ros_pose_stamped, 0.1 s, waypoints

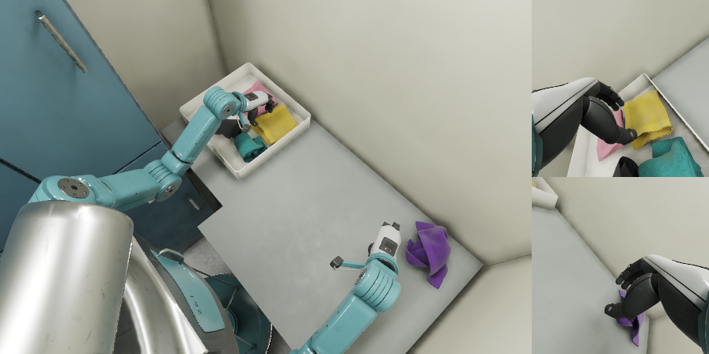R 559 -196 943, 20 6 -98, 94 25 21, 45, tips 15 17 125, 21 76 125, 4 77 125. L 601 331 929, 14 2 -99, -98 -12 -14, 52, tips 15 -13 124, 21 -80 125, 4 -80 125. Base. Camera 258 -181 1744, 23 37 -90, 76 -64 -7
right_pose: {position: {x: 0.5591, y: -0.1961, z: 0.9429}, orientation: {x: 0.605, y: 0.789, z: 0.085, w: 0.065}}
right_gripper: {position: 0.0447}
right_thumb: {thumb_x: 0.0147, thumb_y: 0.0166, thumb_z: 0.1249}
right_index: {index_x: 0.0210, index_y: 0.0761, index_z: 0.1252}
right_middle: {middle_x: 0.0038, middle_y: 0.0765, middle_z: 0.1250}
left_pose: {position: {x: 0.6013, y: 0.3314, z: 0.9293}, orientation: {x: -0.748, y: 0.661, z: -0.045, w: 0.051}}
left_gripper: {position: 0.0522}
left_thumb: {thumb_x: 0.0151, thumb_y: -0.0130, thumb_z: 0.1242}
left_index: {index_x: 0.0208, index_y: -0.0802, index_z: 0.1253}
left_middle: {middle_x: 0.0040, middle_y: -0.0802, middle_z: 0.1250}
base: {forward: 0.0000, left: 0.0000, turn_left: 0.000}

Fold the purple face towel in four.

right_pose: {position: {x: 0.5596, y: -0.1961, z: 0.9428}, orientation: {x: 0.605, y: 0.789, z: 0.085, w: 0.064}}
right_gripper: {position: 0.0455}
right_thumb: {thumb_x: 0.0148, thumb_y: 0.0166, thumb_z: 0.1249}
right_index: {index_x: 0.0210, index_y: 0.0765, index_z: 0.1253}
right_middle: {middle_x: 0.0043, middle_y: 0.0770, middle_z: 0.1247}
left_pose: {position: {x: 0.6030, y: 0.3321, z: 0.9389}, orientation: {x: -0.748, y: 0.661, z: -0.045, w: 0.051}}
left_gripper: {position: 0.0517}
left_thumb: {thumb_x: 0.0154, thumb_y: -0.0127, thumb_z: 0.1243}
left_index: {index_x: 0.0210, index_y: -0.0808, index_z: 0.1252}
left_middle: {middle_x: 0.0040, middle_y: -0.0818, middle_z: 0.1244}
base: {forward: 0.0009, left: 0.0000, turn_left: 0.000}
